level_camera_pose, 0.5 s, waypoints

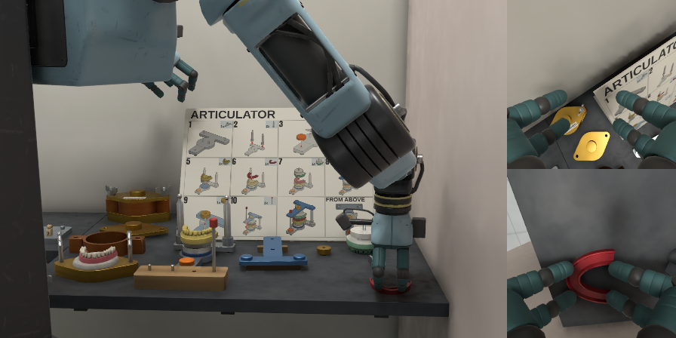R 222 398 999, 0 100 0, 22 0 98, 33, tips 19 -25 111, 19 25 111, -19 24 111, -19 -25 111. L -170 99 1409, 31 79 53, 78 11 -62, 49, tips 18 33 116, 19 -33 116, -19 -32 116, -19 32 116. Base. Camera 398, 0 19 98, 100 1 0
R556599500500600500522500598033t500500500i500500500m500500500r500500500 L457525602531579553578511438049t500500500i500500500m500500500r500500500 B500500500

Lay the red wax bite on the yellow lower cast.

R556598500500600500521500598018t500502499i500495497m500496497r500504498 L457525602531580552578511438048t500499499r500500501
